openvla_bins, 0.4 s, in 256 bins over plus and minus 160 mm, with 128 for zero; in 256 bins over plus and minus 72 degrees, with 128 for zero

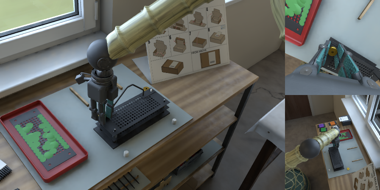R -132 62 985, -10 75 66, 54 -52 66, 24. Base. Camera 798, 9 -74 -66

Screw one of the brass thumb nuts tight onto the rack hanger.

129 128 127 120 188 181 0 128 128 128
